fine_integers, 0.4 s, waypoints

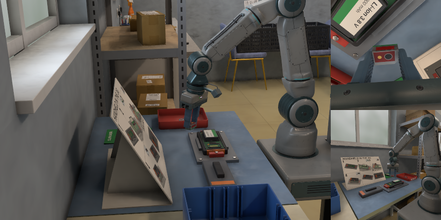R 447 -14 908, 13 -11 -98, 64 77 0, 39. Base. Camera 646 1450 1432, -7 -95 -31, -100 8 -3
44745,-1388,90758,10187,27958,-841,3880,0,0,0

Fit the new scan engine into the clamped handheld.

39376,6231,90658,19575,22820,-1731,47,-7,1,-4
